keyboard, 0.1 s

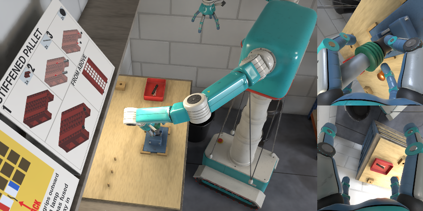R 246 1028 1507, 0 100 0, -49 0 -87, 126, tips 0 -73 123, 72 0 123, 0 72 123, -72 0 123. L -18 1247 995, 46 78 42, 7 44 -89, 64, tips 0 39 123, 39 0 123, 0 -39 123, -39 0 123. Base. Camera 1388, 0 74 67, 100 0 0

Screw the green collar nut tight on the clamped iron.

L> d1 q12 x6 thumb 0 -4 0 index -5 0 -1 middle 0 6 0 ring 6 0 0
